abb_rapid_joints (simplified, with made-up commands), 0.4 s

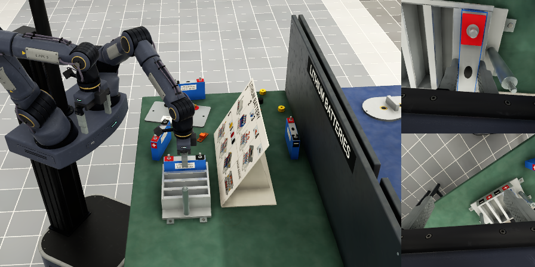R joints 2 2 14 98 -20 85 14, 376 -243 1201, 0 0 -100, 0 100 0, 110. L joints -33 67 -17 61 -3 62 57, 568 -38 946, -1 0 -100, -50 87 0, 27. Torso joints 583. Base. Camera 1271 -1191 2071, -39 70 -60, 89 46 -3
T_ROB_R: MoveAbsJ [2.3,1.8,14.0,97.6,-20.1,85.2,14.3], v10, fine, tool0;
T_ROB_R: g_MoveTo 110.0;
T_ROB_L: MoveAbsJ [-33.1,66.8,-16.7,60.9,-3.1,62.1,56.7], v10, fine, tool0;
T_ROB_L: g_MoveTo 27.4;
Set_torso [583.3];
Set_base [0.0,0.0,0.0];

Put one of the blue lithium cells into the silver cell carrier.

T_ROB_R: MoveAbsJ [2.3,1.7,13.9,97.6,-20.1,85.1,14.3], v10, fine, tool0;
T_ROB_L: MoveAbsJ [-33.1,67.0,-16.7,60.6,-3.1,62.2,56.7], v10, fine, tool0;
T_ROB_L: g_MoveTo 0.4;
Set_base [-0.3,0.0,0.0];
